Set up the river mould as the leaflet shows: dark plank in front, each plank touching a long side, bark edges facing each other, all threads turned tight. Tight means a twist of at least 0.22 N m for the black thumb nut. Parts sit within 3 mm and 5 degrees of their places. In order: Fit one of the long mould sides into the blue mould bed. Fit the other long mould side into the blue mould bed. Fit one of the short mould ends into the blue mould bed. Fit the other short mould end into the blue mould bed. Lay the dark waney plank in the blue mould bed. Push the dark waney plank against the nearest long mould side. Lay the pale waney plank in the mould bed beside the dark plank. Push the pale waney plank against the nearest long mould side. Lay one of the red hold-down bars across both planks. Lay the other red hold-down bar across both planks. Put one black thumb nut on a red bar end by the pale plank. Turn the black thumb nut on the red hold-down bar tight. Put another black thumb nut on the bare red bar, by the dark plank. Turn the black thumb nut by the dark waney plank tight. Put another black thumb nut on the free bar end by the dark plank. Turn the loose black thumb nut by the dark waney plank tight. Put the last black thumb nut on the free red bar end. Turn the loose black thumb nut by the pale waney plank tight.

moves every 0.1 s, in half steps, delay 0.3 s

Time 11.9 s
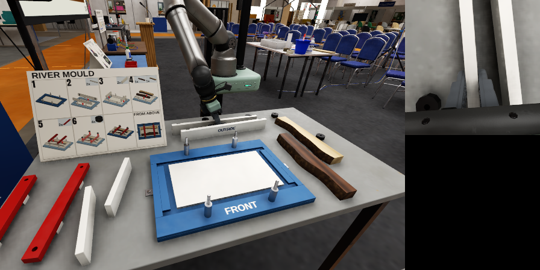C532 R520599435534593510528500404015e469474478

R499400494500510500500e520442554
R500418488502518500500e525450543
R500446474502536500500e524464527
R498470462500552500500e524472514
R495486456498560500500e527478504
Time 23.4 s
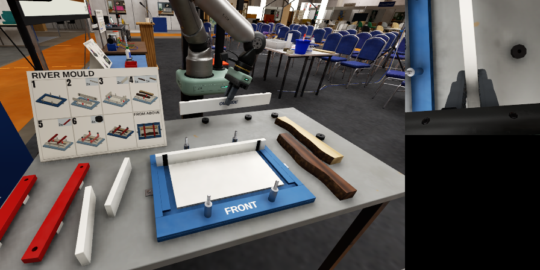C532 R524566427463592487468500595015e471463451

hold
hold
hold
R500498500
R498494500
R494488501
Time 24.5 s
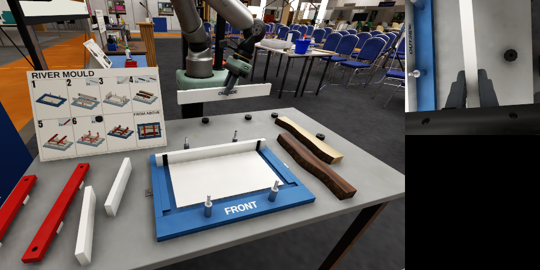C532 R522559427462592488469500595015e470458457

R483468505500502500500e508462549
R483464507500504500500e512460555
R483462509e515458560
R483462511500504502500e522458565
R486460512e529460570
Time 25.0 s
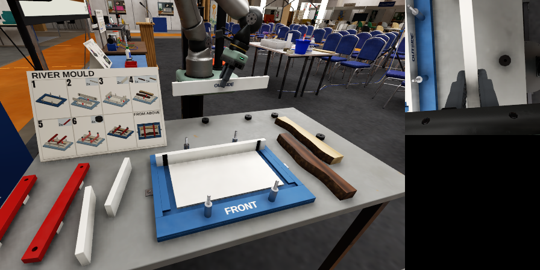C532 R517551429462592489471500596015e471448469

R490460514500504500500e533460574
R490462514e542462577
R492464515500502500500e550466577
R496464515500502502500e558470576
R498468514500502502500e568476573
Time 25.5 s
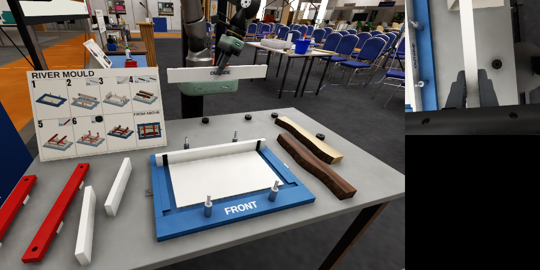C532 R514541432462592490473500596015e480437489

R502476510500502500500e577482569
R501484508500502500500e586490562
R503490506e592498557
R503490504e591506553
R503488504498502500500e550504535
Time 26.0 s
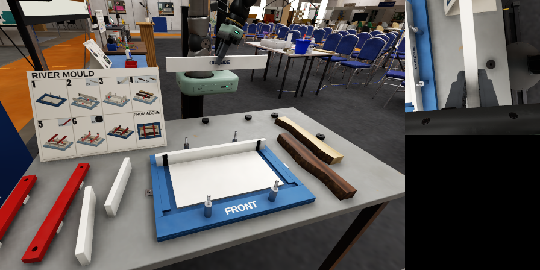C532 R513534436462592491475500597015e499431508

R505488505e502500512
R505488505e513502516
R507488505e558510534
R511486506e568514536
R515488504e514502510
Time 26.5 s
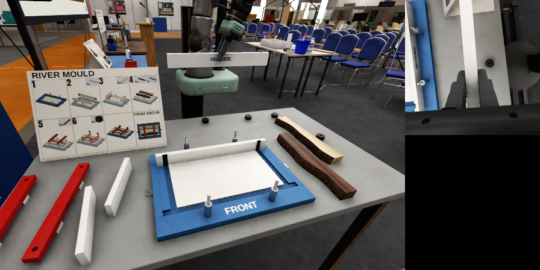C532 R514531437462592490476500597015e511432517

R518490499e502500500
R521496495500498500500e546514511
R523502492e582526518
R521506489500498500500e589532513
R516510483500498500500e584534505
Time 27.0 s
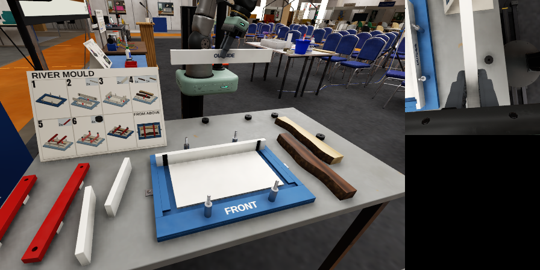C532 R519529437462592490476500597015e522435522

R515514481500496500500e579538500
R513518480500496500500e574540495
R509520478e567538488
R507520477500496500500e558536485
R505520477e552536484
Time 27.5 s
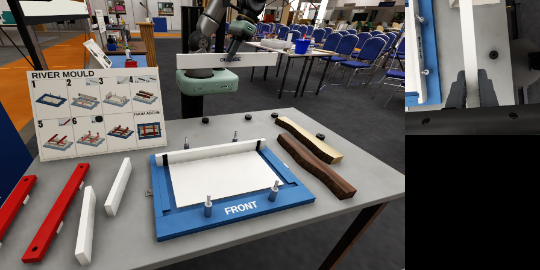C532 R523532433462592490473500596015e545444523

R501520480500498500500e544534483
R499518482498498500500e536530484
R500516484498496500500e530526485
R500512486e524520486
R498510488e516516487
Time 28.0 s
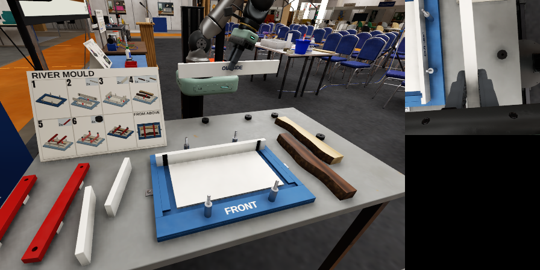C532 R524538427462592488471500596015e559454518

R499506492e511512490
R500502498e506506497
R500500500e502502500
hold
hold
